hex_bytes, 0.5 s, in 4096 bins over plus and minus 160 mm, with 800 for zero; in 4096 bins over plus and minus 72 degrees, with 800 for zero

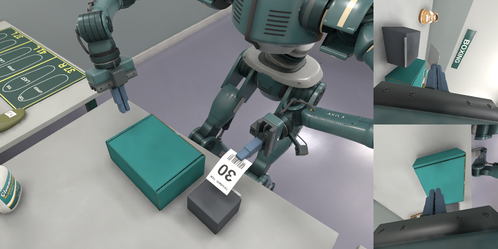R -168 462 523, 17 97 -19, 73 0 68, 2. L 134 513 397, -77 13 -62, -10 -99 -9, 0. Base. Camera 666, 0 71 70, 100 0 0

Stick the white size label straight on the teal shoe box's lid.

800800800800800800F212B87FFA4081A7F4805FFF800800800
